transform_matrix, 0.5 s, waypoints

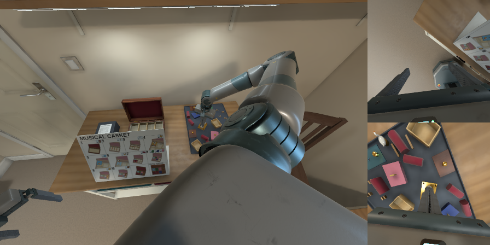R 350 -571 38, 0 -1 -100, 98 20 0, 3. L 529 288 190, 0 0 -100, 0 -100 0, 128. Base. Head -50 52. Camera 103 -61 769, 39 -47 -79, -77 -64 0
right matrix: -0.196 0.981 -0.002 0.350 0.981 0.196 -0.006 -0.571 -0.005 -0.003 -1.000 0.038; gripper: 0.003
left matrix: 1.000 -0.001 -0.002 0.529 -0.001 -1.000 -0.001 0.288 -0.002 0.001 -1.000 0.190; gripper: 0.128
base: 0.000 0.000 0.000
head: -0.871 0.908

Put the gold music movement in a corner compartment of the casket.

right matrix: -0.244 0.970 -0.002 0.351 0.970 0.244 -0.006 -0.570 -0.005 -0.003 -1.000 0.063; gripper: 0.000
left matrix: 1.000 -0.001 -0.001 0.530 -0.001 -1.000 -0.002 0.288 -0.001 0.002 -1.000 0.190
